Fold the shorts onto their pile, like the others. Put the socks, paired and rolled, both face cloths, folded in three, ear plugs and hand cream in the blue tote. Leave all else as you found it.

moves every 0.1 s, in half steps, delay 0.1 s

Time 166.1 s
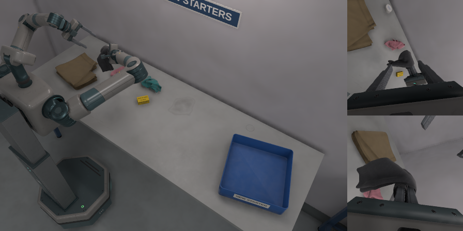C551 R389811644453541578510414551004e455749520 L370783630555577532566436539090e268764650

hold
hold
hold
hold
hold
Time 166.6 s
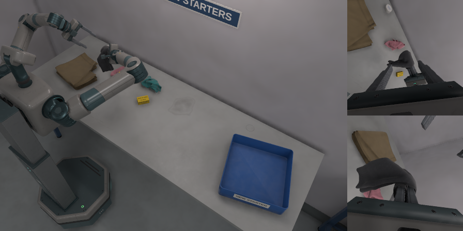C551 R389811644453541578510414551004e455749520 L370783630555577532566436539090e268764650

hold
hold
hold
R499498499497502508500
R499498499494506517500
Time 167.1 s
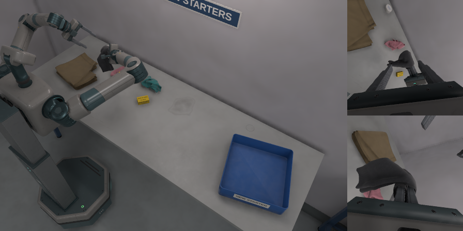C551 R389811644453541578510414551004e455749520 L370783630555577532566436539090e268764650

R499498499490510530500
R499498499488512537500
R497498497487514541500
R499498499486516542500
R499498499487516544500
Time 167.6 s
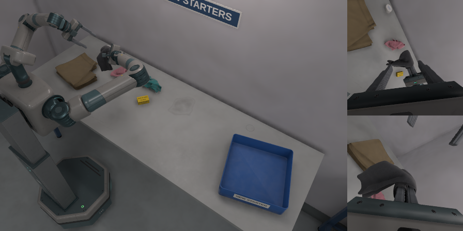C551 R389811644451536579532423555004e457755519 L370783630555577532566436539090e268764650

R499498499486516545500
R499498499486516545500
R499496499487514544500
R499496499487514544500
R499496499487514544500
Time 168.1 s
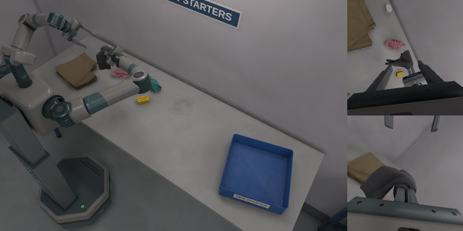C551 R389811644450529581559443557004e461766517 L370783630555577532566436539090e268764650

R499496499486516545500
R500496500484516544500
R500498500483514542500
R499498499481512541500
R497498497478512541500
